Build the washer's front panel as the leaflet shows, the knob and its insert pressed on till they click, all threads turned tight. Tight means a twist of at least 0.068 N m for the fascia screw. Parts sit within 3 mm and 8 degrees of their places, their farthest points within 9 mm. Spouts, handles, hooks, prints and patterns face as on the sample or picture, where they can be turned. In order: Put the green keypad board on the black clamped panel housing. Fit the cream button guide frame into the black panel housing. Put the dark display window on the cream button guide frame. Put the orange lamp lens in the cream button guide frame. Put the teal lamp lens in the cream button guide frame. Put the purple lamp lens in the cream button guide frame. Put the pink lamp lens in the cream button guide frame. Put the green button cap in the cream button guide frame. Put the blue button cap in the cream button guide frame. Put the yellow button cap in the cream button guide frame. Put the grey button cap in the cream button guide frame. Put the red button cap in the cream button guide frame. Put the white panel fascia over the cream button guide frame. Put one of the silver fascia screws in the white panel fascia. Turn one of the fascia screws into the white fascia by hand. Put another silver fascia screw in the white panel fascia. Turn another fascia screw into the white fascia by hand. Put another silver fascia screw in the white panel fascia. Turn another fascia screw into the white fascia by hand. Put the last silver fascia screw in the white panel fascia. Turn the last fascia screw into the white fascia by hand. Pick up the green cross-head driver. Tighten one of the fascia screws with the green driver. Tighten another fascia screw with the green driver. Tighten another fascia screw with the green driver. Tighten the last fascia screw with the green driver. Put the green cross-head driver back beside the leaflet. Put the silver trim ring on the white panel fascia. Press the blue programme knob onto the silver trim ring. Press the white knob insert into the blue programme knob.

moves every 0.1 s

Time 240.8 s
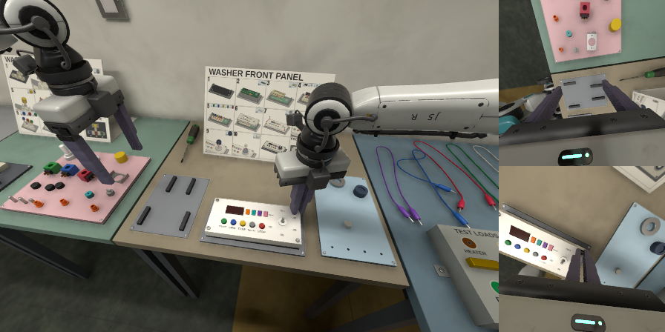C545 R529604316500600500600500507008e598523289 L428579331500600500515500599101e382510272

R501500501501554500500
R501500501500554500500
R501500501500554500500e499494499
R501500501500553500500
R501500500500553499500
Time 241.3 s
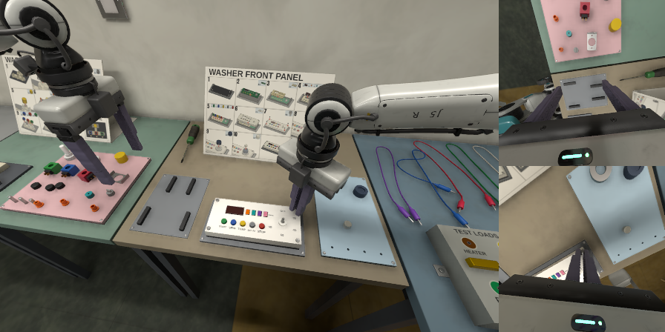C545 R529604316500600500559500419008e598520288 L428579331500600500515500599101e382510272

R501500500500554499500
R501501500500554500500e498492499
R501501500500554500500
R501501500500554499500
R501501500500554499500
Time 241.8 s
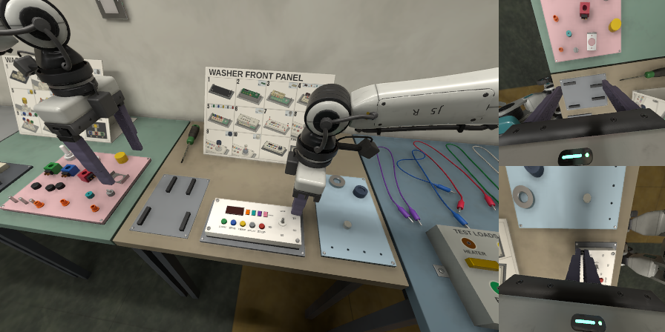C545 R529604316500600500463500407008e596517288 L428580331500600500515500599101e382510272

R501501500500554500500e497492499
R501501500500554500500
R501501500500554499500
R501501500500554499500
R501501500500554499500
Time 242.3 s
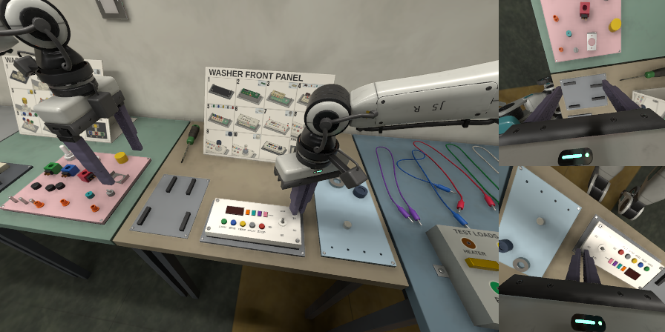C545 R529604316500600500404500473008e595514288 L428580331500600500515500599101e382510272

R501501500500553500500e495490498
R501501500500553500500
R501501500500554499500
R501501500500554499500
R501501500500554500500
